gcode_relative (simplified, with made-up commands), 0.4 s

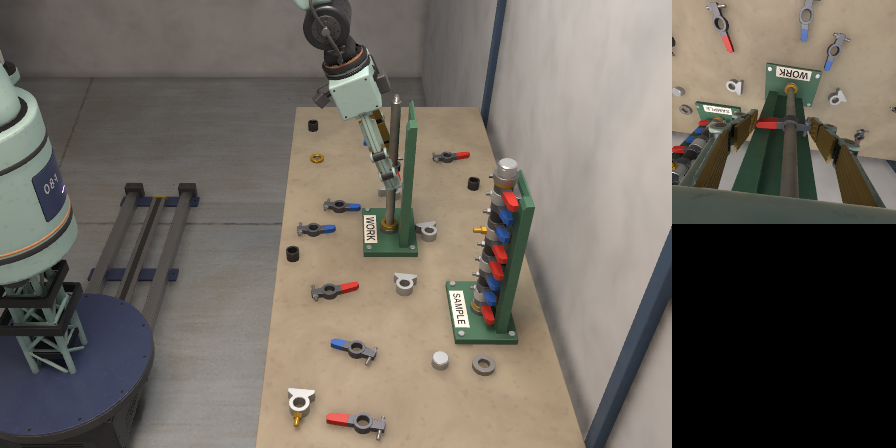R 873 -13 200, 37 0 -93, 0 100 -1, 100. Base. Camera 777 -1170 977, -1 78 -63, 100 1 -1

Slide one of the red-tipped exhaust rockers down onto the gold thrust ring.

G91 G1 X0.0 Y0.3 Z-81.0 A0.1 B0.0 C0.3 S94.5
